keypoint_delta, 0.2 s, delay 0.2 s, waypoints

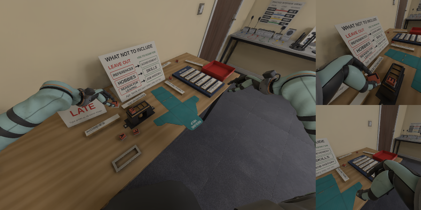R 347 303 389, -65 71 28, 40 0 92, 27, tips 13 12 104, 13 66 106, 5 37 62. L -195 368 333, 60 80 6, 20 -8 -98, 9, tips 12 -23 104, 13 -52 105, 6 -38 53. Base. Camera 1343, 2 75 66, 100 -3 0

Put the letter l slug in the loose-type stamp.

R502501500501499504498499496t500500500i500500500m500500500 L502500500498500510502499491t502487497i502513496m500501501 B500525476
